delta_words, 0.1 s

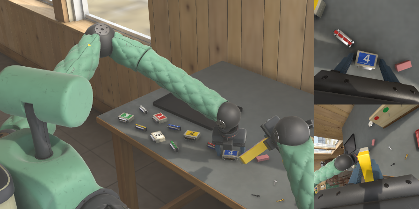R 282 861 1306, -7 61 79, 53 69 -49, 25. L 189 1063 1540, 9 94 33, 96 0 -26, 73. Camera 1080, -3 48 88, 100 7 0

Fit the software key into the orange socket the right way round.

R right 0 tipaway 0 close 25 L left 1 tipaway 0 close 40
